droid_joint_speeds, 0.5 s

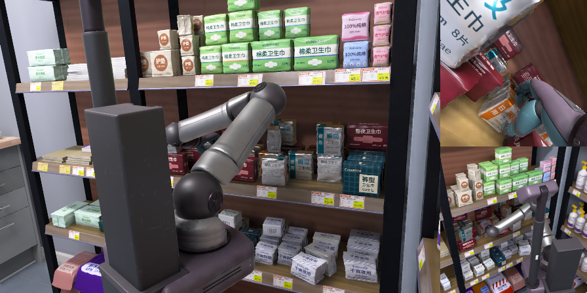R joints -7 59 79 109 -127 90 93, 449 390 961, 52 -10 -85, 81 38 45, 63, tips 15 7 125, 21 86 126, 4 86 125, -12 87 121, -28 88 110. Torso joints 607. Base. Camera -391 -607 1330, 64 73 -25, 74 -67 -7

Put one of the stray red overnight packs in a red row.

[0.04, -0.08, 0.08, -0.02, 0.09, -0.01, -0.07, 0.28, 0.000, -0.006, 0.000, 0.001, 0.005, 0.000, 0.000, 0.006, 0.000, 0.001, 0.005, 0.000, 0.002, 0.006, -0.002, 0.000, 0.000, 0.000, 0.000]
